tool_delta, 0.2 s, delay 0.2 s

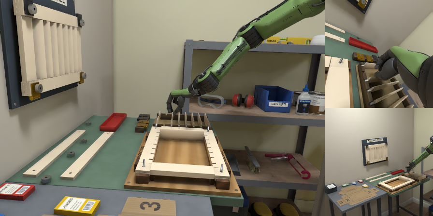R 58 274 1094, -24 94 22, -74 -33 59, 7, tips 14 36 125, 24 59 125, 6 58 125, -10 40 66. Base. Camera 364, 1 23 97, 100 -4 0

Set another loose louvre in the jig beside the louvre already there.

R467539516509502470501t500500500i500500500m500500500r500500500 B500500500
